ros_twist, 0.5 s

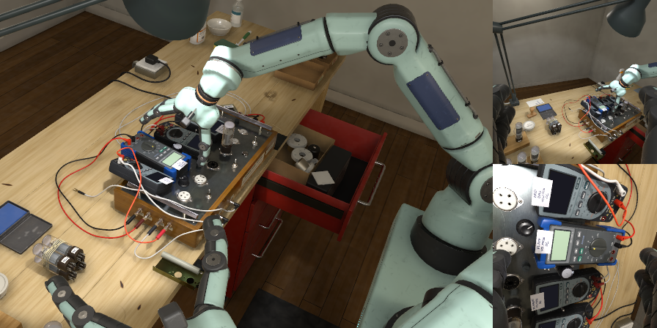R 766 -90 195, 42 -1 -91, 91 3 42, 152, tips 0 -92 177, 15 91 178, -15 91 178. L 460 515 546, 77 -62 -13, -58 -78 24, 152, tips 0 92 177, 15 -91 178, -15 -91 178. Camera 257 818 1017, 24 -72 -65, -89 -43 14

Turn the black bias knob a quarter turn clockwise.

right_twist: {linear: {x: 0.009, y: 0.015, z: -0.054}, angular: {x: 0.03, y: 0.01, z: -0.07}}
right_gripper: {position: 0.152}
right_thumb: {thumb_x: 0.000, thumb_y: 0.000, thumb_z: 0.000}
right_index: {index_x: 0.000, index_y: 0.000, index_z: 0.000}
right_middle: {middle_x: 0.000, middle_y: 0.000, middle_z: 0.000}
left_twist: {linear: {x: 0.000, y: 0.000, z: 0.000}, angular: {x: 0.00, y: 0.00, z: 0.00}}
left_gripper: {position: 0.152}
left_thumb: {thumb_x: 0.000, thumb_y: 0.000, thumb_z: 0.000}
left_index: {index_x: 0.000, index_y: 0.000, index_z: 0.000}
left_middle: {middle_x: 0.000, middle_y: 0.000, middle_z: 0.000}
